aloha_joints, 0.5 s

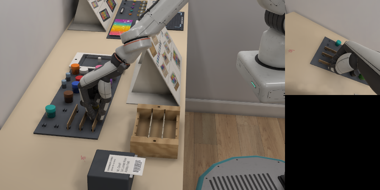R joints -19 41 90 -49 28 70, 756 203 31, -1 15 -99, 93 -36 -6, 0, tips 21 55 177, 23 76 179, 9 62 105, -14 57 94, -30 55 84. Torso joints 524. Base. Camera 801 1549 859, -13 -86 -49, -99 13 2
[-0.327, 0.715, 1.570, -0.849, 0.481, 1.228, 0.00, 0.021, 0.055, 0.177, 0.023, 0.076, 0.179, 0.009, 0.062, 0.105, -0.014, 0.057, 0.094, -0.030, 0.055, 0.084, 0.524, 0.000, 0.000, 0.000]

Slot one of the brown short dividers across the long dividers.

[-0.333, 0.686, 1.559, -0.794, 0.511, 1.143, 0.00, 0.022, 0.071, 0.171, 0.026, 0.059, 0.172, 0.009, 0.062, 0.098, -0.014, 0.057, 0.087, -0.029, 0.057, 0.078, 0.524, 0.000, 0.000, 0.000]
